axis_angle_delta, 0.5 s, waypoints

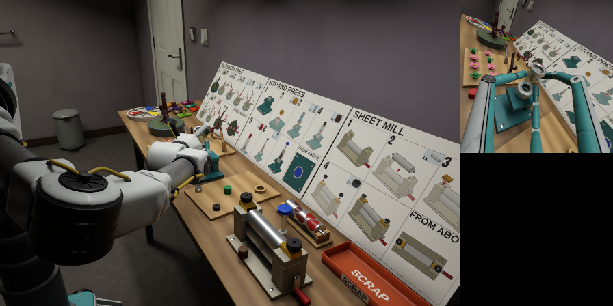R 572 6 139, 55 81 -20, 82 -57 0, 30, tips 0 -29 201, 16 6 198, -17 8 199. Base. Camera 305 -928 533, 32 85 -42, 93 -36 0

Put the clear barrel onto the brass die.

position: 0.0 -0.1 -0.6; rotation: -0.48 0.03 -0.88 0.4; gripper: 1.6; thumb: 0.0 1.3 -0.3; index: -0.5 -0.7 -0.2; middle: 0.5 -0.9 -0.3
base: 0.0 0.0 0.0
